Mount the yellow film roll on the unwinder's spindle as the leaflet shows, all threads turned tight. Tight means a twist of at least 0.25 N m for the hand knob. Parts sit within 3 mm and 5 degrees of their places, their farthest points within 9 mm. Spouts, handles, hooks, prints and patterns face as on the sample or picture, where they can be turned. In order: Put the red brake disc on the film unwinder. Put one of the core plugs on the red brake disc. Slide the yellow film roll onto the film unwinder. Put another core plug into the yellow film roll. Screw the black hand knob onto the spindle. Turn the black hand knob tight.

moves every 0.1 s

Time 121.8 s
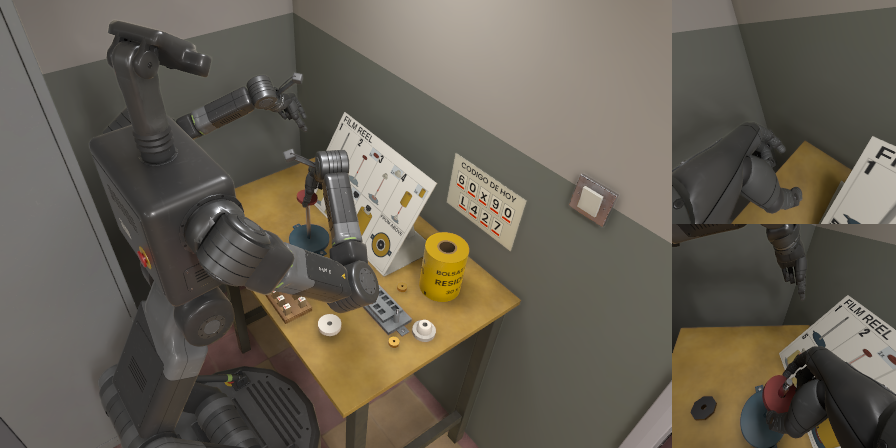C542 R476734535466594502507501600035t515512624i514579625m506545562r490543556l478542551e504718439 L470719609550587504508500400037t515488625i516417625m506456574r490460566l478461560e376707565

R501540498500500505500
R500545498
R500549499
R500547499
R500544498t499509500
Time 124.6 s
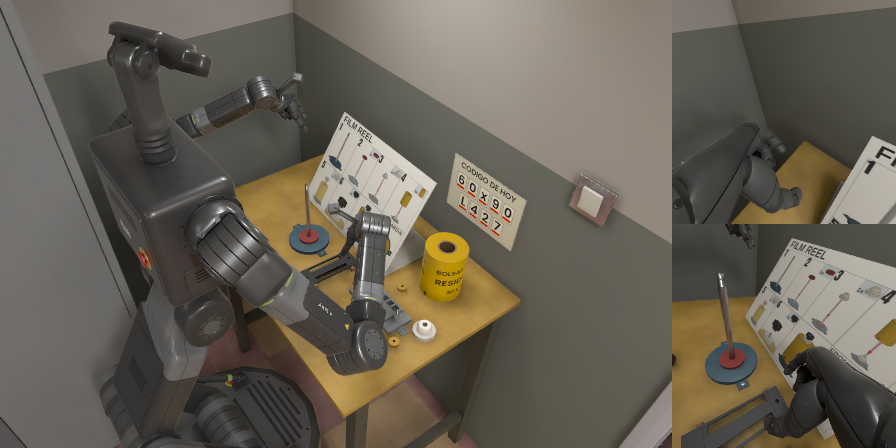C542 R506753508463592513532499595044t515506625i515587625m506544574r490540565l478540558e507722402 L470719609550587504508500400037t515488625i516417625m506456574r490460566l478461560e376707565

R534491459500512502500
R534493459501512502500l501499501
R533494458501512501500
R533495458501512501500
R533496459501512501500
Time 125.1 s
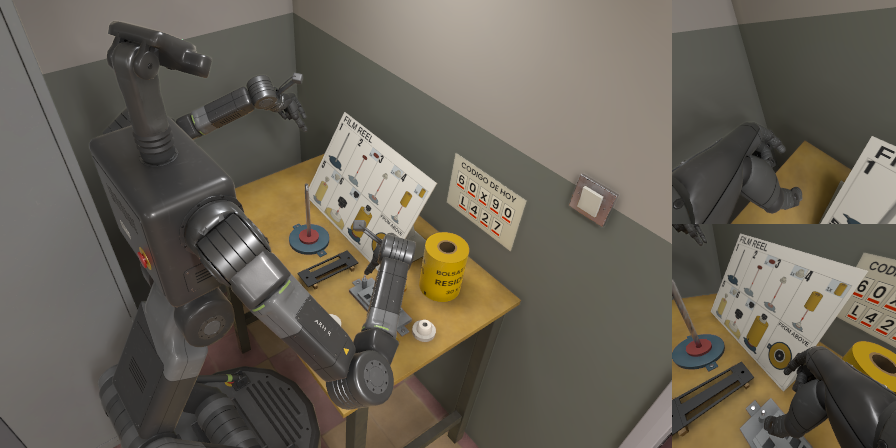C542 R523749487464591523552499585044t515506625i515587625m506544574r490540566l479539560e507715380 L470719608550587504508500400037t515488625i516417625m506456574r490460566l478461560e376707565

R533498458500512501500
R533500458500511501500
R533502457501511501500
R533505457501511501500
R532509457500510501500
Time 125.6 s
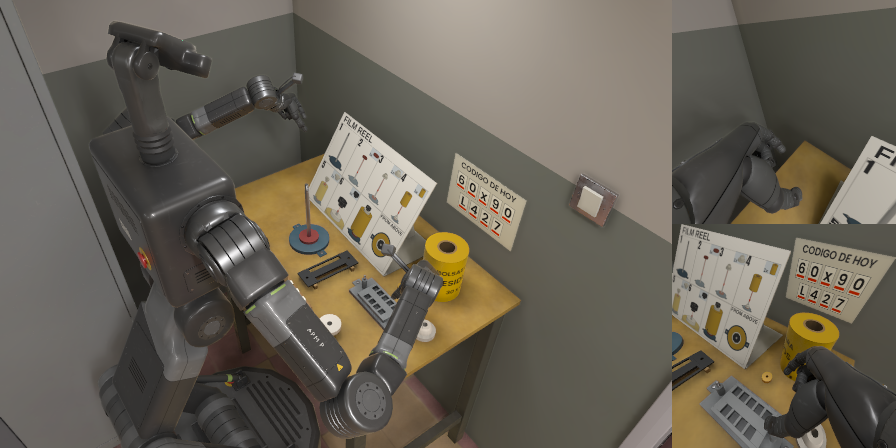C542 R541750466468590531568499573044t515506625i515587625m506544574r490540566l479539560e504705363 L470719608550587504508500400037t515488625i516417625m506456574r490460566l478461560e376707565

R531512459500509501500
R526518466500507501500
R519522475500505501500
R510520486500503500500
R504514495
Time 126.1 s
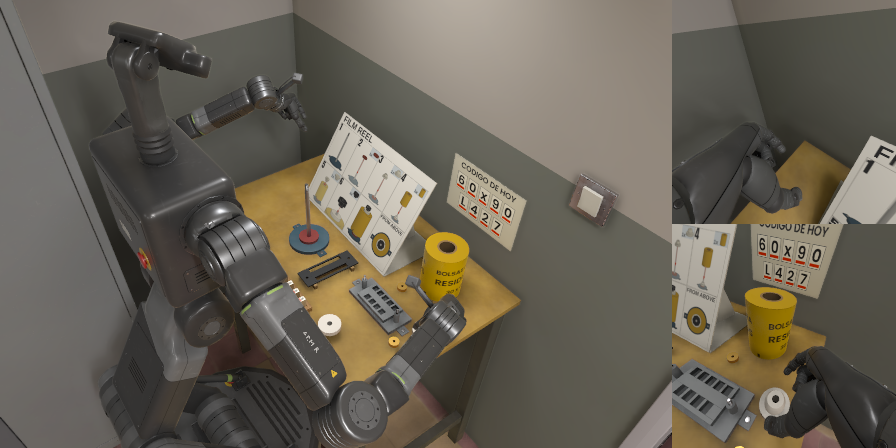C542 R552758451470589534576501565044t515506625i515587625m506544574r490540566l479539560e502702358 L470719608550587504508500400037t515488625i516417625m506456574r490460566l478461560e376707565

R500508499
R499504500
R499502500
hold
hold
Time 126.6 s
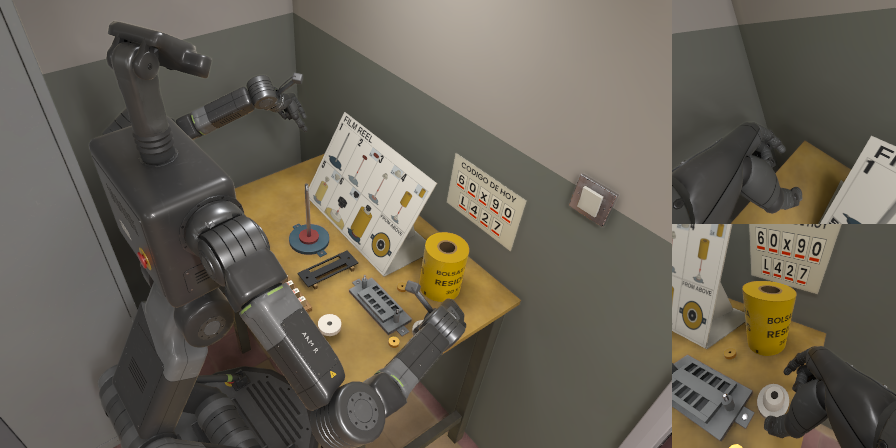C542 R553762450470589534576500565044t515506625i515587625m506544574r490540566l479539560e501703358 L471719608550587504508500400037t515488625i516417625m506456574r490460566l478461560e376707565

hold
hold
R499499501
R499499502
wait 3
R499503501
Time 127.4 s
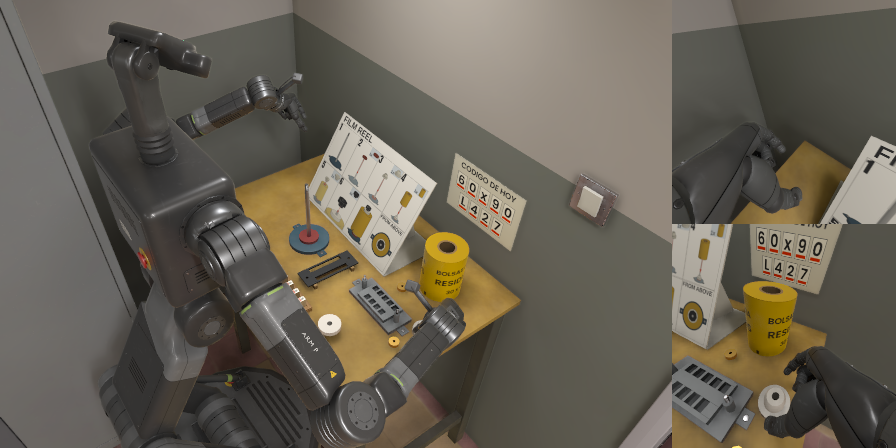C542 R553762451470589534576500565044t515506625i515587625m506544574r490540566l479539560e501704358 L471719608550587504508500400037t515488625i516417625m506456574r490460566l478461560e376707565

R498507502
R497513503
R497516503
R497517503
R498514502
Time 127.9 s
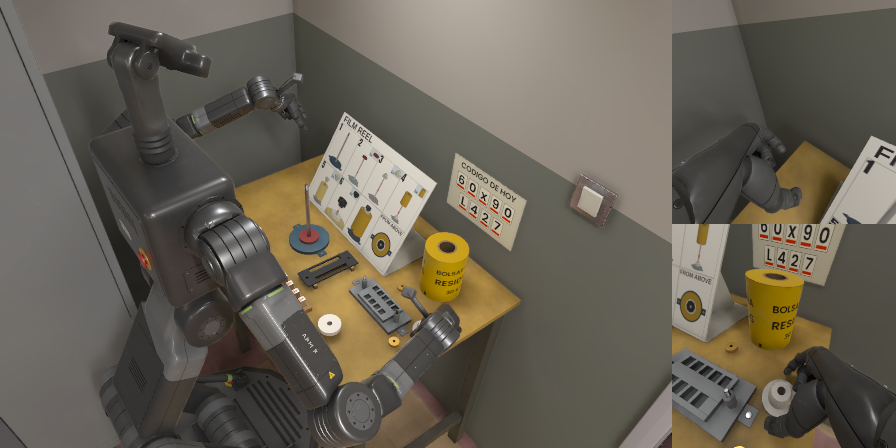C542 R551769452470589534576500565044t515506625i515587625m506544574r490540566l479539560e500708361 L470719608550587504508500400037t515488625i516417625m506456574r490460566l478461560e376707565

R499510501
R500505500t500501500i500497500
R500502500t500503500i500495500
Ri500495500
Rt500503500i500495500
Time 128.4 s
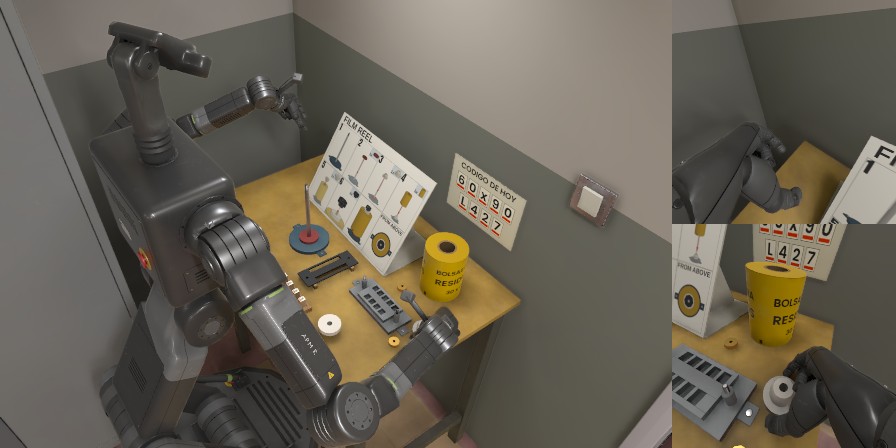C542 R551772453470589534576500565039t515508625i515582625m506544574r490540566l479539560e499709362 L470719608550587504508500400037t515488625i516417625m506456574r490460566l478461560e376707565

Rt500503500i500495500
Rt500503500i500495500
Rt500503500i500495500
Rt500503500i501500500
Rt501504500i501496500l500500499
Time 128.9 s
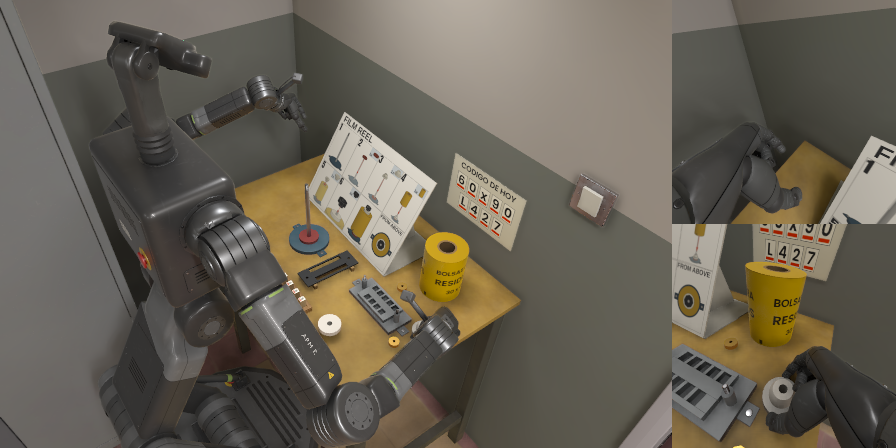C542 R551772453470589534576500565035t515511625i515579625m506544574r490540566l479539560e499709362 L470719608550587504508500400037t515488625i516417625m506456574r490460566l478461560e376707565

Rt501509499i501490499m500500497r500500497l500500498
Rt501513499i501484498l501500497
Ri501486498m500500497r500500497
R499495500t501516498i502484497m500500497r500500497l501501497
R499487500m500500497r500500497
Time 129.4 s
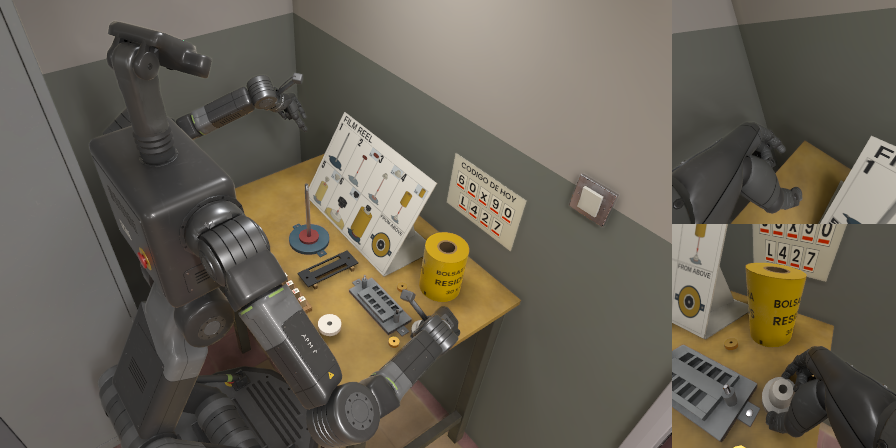C542 R551771453470589535576500565033t515512624i515576625m506544570r490540562l479539556e499709362 L471719608550587504508500400037t515488625i516417625m506456574r490460566l478461560e376707565

R499473502500499500500m500500497r500500497l500500498
R497460504500497500500m500500497r500500497l500500498
R493450507500496500500
R490446511500495500500i501485497m500500497r500501497l500501498
R486446515500494500500
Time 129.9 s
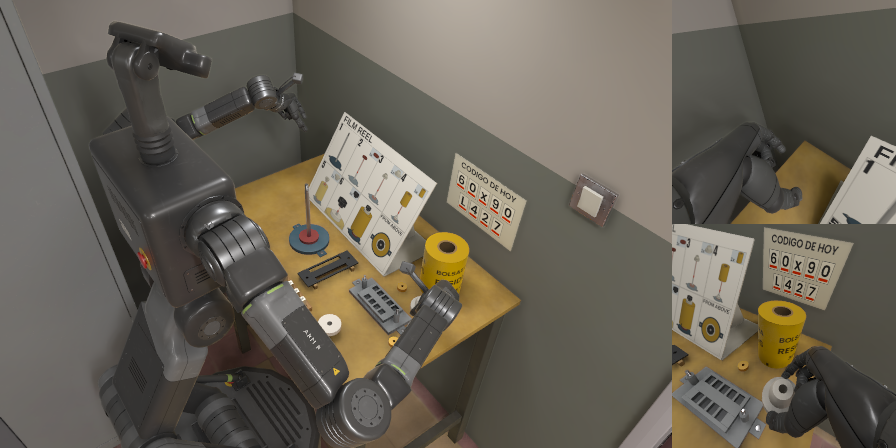C542 R548749456469589533572500569033t515512624i515576625m506544566r490541558l479540553e503700358 L471719608550587504508500400037t515488625i516417625m506456574r490460566l478461560e376707565

R482449520500494500500m500500497l500501498
R478453524500493500500
R474456528501493500500m500501498r499501499l500501499
R471461532501493501500
R468465535500493501500
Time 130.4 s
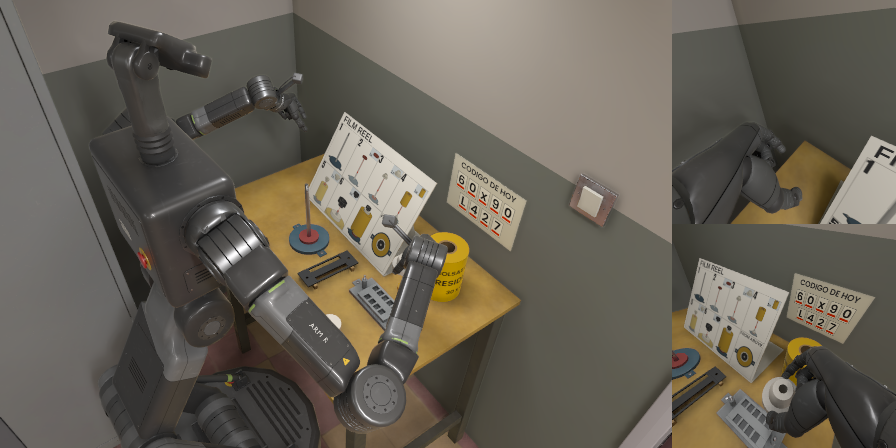C542 R536726470465589529563500577033t515512624i515576625m506545563r490542556l478541551e510698363 L470719608550587504508500400037t515488625i516417625m506456574r490460566l478461560e376707565

R467470536500492500500r500502499
R465474538500492500500
R464478540500492500500
R463481541501492500500
R462485541501492500500
